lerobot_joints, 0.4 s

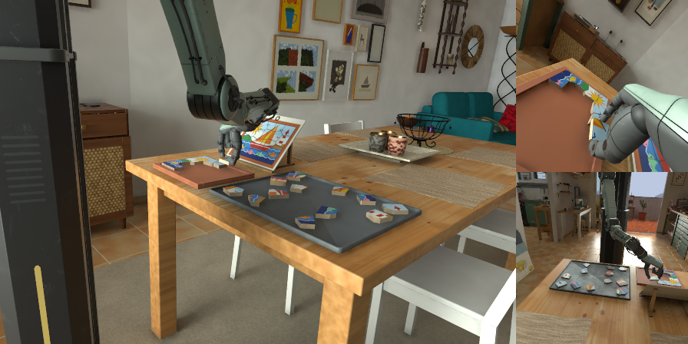R joints -48 23 68 43 -70 -69, 360 538 56, -5 16 -99, -32 93 17, 25, tips 20 26 148, 19 87 150, 8 53 77, -13 51 67. Torso joints 698. Base. Camera -23 -691 371, 36 89 -27, 93 -36 5
{"j1.pos": -47.5, "j2.pos": 22.6, "j3.pos": 67.7, "j4.pos": 43.1, "j5.pos": -69.8, "j6.pos": -69.0, "grip.pos": 22, "thumb_x.pos": 19.6, "thumb_y.pos": 25.7, "thumb_z.pos": 148.3, "index_x.pos": 19.4, "index_y.pos": 86.6, "index_z.pos": 149.8, "middle_x.pos": 8.4, "middle_y.pos": 53.4, "middle_z.pos": 76.7, "ring_x.pos": -13.3, "ring_y.pos": 50.8, "ring_z.pos": 67.4, "t1.pos": 697.7, "forward.pos": 0.0, "left.pos": 0.0, "turn_left.pos": 0.0}

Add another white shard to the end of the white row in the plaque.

{"j1.pos": -47.5, "j2.pos": 22.1, "j3.pos": 66.2, "j4.pos": 43.4, "j5.pos": -68.1, "j6.pos": -70.1, "grip.pos": 9, "thumb_x.pos": 20.4, "thumb_y.pos": 35.0, "thumb_z.pos": 146.9, "index_x.pos": 21.4, "index_y.pos": 77.3, "index_z.pos": 147.8, "middle_x.pos": 8.4, "middle_y.pos": 53.4, "middle_z.pos": 76.6, "ring_x.pos": -13.3, "ring_y.pos": 50.8, "ring_z.pos": 67.3, "t1.pos": 697.7, "forward.pos": 0.0, "left.pos": 0.0, "turn_left.pos": 0.0}
